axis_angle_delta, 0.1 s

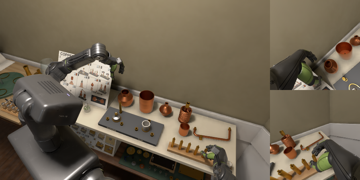R 555 -343 84, 22 71 -67, 96 -29 0, 22, tips 15 28 124, 23 65 125, 6 66 126, -10 40 66, -21 39 59. L 517 240 267, 0 0 -100, -98 -19 0, 58, tips 15 -10 124, 23 -83 126, 6 -83 125, -10 -40 66, -21 -39 60. Base. Camera -34 -410 909, 55 51 -67, 68 -73 1

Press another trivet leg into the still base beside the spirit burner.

right position: 0.0 0.0 0.0; gripper: 1.3; thumb: 0.0 0.5 0.0; index: 0.0 -0.4 0.0; middle: 0.0 -0.6 0.0; ring: 0.0 0.0 -0.1; little: 0.0 0.0 0.0
left position: 0.0 0.0 0.0; gripper: 5.8; thumb: 0.0 0.0 0.0; index: 0.0 0.0 0.0; middle: 0.0 -0.1 0.0; ring: 0.0 0.0 -0.1; little: 0.0 0.0 0.0
